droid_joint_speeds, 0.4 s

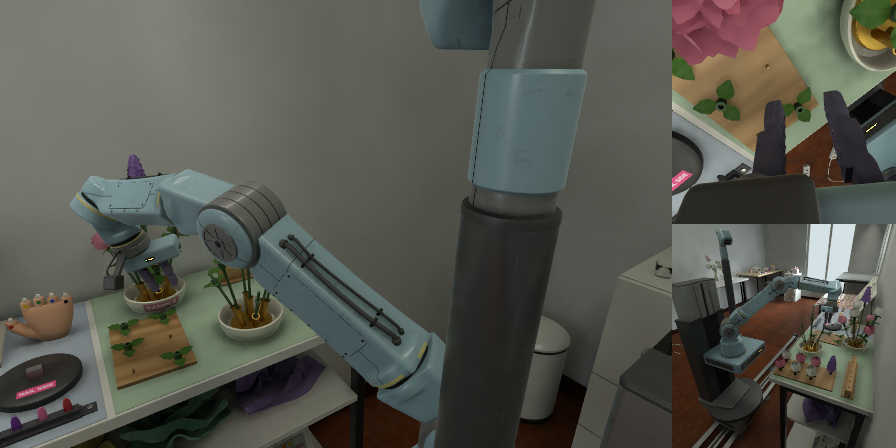R joints -37 47 -17 55 -38 105 16, 621 255 135, 1 -33 -94, -42 -86 29, 28. Torso joints 357. Base. Camera -179 392 534, 76 -55 -35, -59 -81 0

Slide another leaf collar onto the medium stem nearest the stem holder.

[0.04, 0.36, 0.12, -0.46, 0.34, -0.37, 0.45, 0.61, 0.000, 0.000, 0.000, 0.000]
